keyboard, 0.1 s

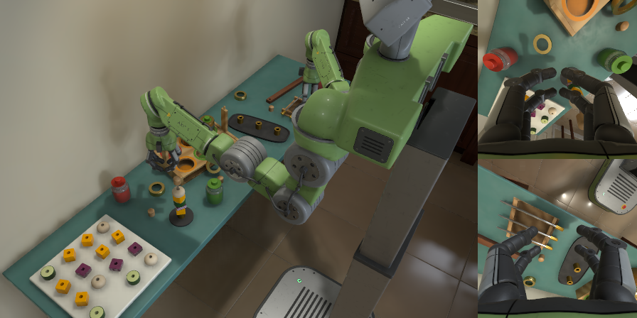R 314 992 1378, 1 100 0, -13 0 -99, 60, tips 18 -38 147, 18 38 147, -18 38 147, -18 -38 146. L -218 956 932, -1 100 0, 100 1 -1, 6, tips 18 13 143, 18 -9 142, -18 -8 141, -18 11 142. Base. Camera 1131, 2 70 71, 100 -3 0

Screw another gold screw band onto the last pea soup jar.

R> d1 L> d2 z26
